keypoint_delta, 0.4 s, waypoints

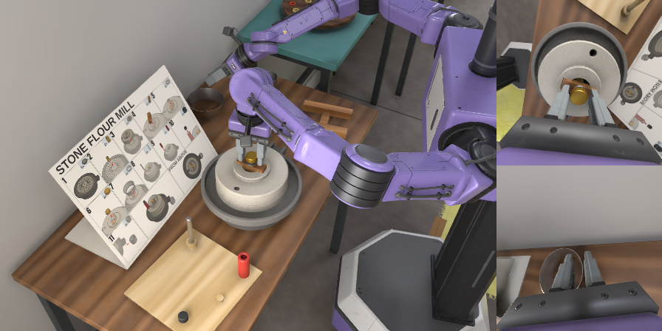R -111 993 1315, -77 64 4, 25 24 94, 22. L 10 901 890, 1 100 0, -95 1 31, 38. Camera 1065, 0 72 69, 100 0 0

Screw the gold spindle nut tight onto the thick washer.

R500500500 L500500500508499447491499552
